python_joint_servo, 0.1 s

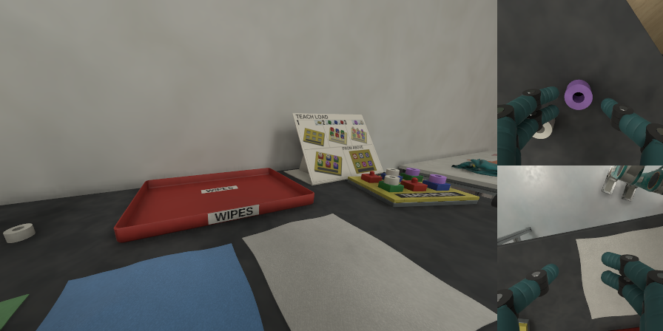R joints 107 87 -97 124 -77 75 126, 373 -279 146, 1 1 -100, -32 95 1, 47, tips 0 -33 145, 12 32 146, -12 31 146. L joints 83 93 -99 78 -70 65 69, 421 574 45, 0 0 -100, 31 95 0, 46, tips 0 32 145, 12 -31 147, -12 -32 147. Torso joints 480. Base. Head 5 15. Camera 201 8 234, 96 8 -26, 9 -100 0
right.servo_j([1.874, 1.520, -1.692, 2.161, -1.343, 1.300, 2.202])
right.gripper.move(0.047)
right.move_thumb(0.000, -0.033, 0.145)
right.move_index(0.012, 0.032, 0.146)
right.move_middle(-0.012, 0.031, 0.146)
left.servo_j([1.449, 1.622, -1.732, 1.369, -1.224, 1.133, 1.210])
left.gripper.move(0.046)
left.move_thumb(0.000, 0.032, 0.145)
left.move_index(0.012, -0.031, 0.147)
left.move_middle(-0.012, -0.032, 0.147)
torso.move(0.480)
base.move(0.000, 0.000, 0.000)
head.move(0.088, 0.262)

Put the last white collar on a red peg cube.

left.servo_j([1.419, 1.608, -1.737, 1.363, -1.220, 1.098, 1.205])
left.gripper.move(0.047)
